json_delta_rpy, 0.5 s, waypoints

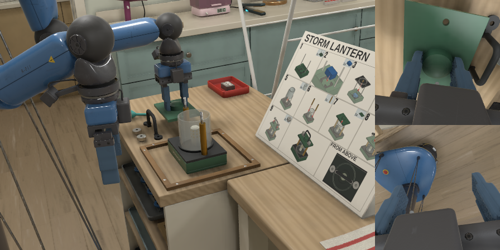R 312 -334 160, 1 0 -100, 0 -100 0, 94. L 457 161 67, 0 0 -100, -97 -25 0, 42. Base. Camera 404 -1068 539, 6 91 -40, 99 -10 -8

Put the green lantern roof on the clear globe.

{"right": {"position": {"x": -0.2, "y": -0.1, "z": 0.0}}, "left": {"position": {"x": 12.7, "y": -90.1, "z": 111.2}, "rotation": {"roll": -0.2, "pitch": -1.2, "yaw": 0.0}, "grip": 0.32}, "base": {"forward": 0.0, "left": -0.1, "turn_left": 0.0}}
